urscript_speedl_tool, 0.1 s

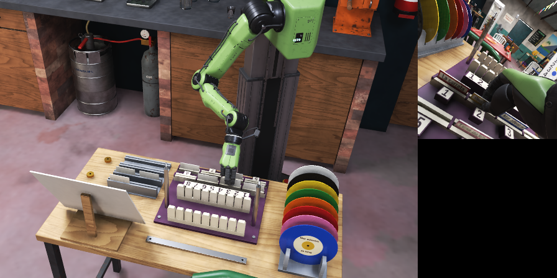R 126 1120 1225, -3 99 -13, -23 -13 -96, 0, tips 14 39 124, 23 54 125, 6 54 125, -10 43 56. Base. Camera 1956, 2 60 80, 100 -4 0

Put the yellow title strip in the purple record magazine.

speedl(in_tool([0.000, 0.000, 0.000, 0.00, 0.00, 0.00]), a=5)
rq_move(238)
set_thumb([0.000, -0.017, 0.001])
set_index([0.001, 0.015, 0.000])
set_middle([0.000, 0.011, 0.001])
set_ring([0.000, 0.000, 0.000])
set_base([0.000, 0.000, 0.00])
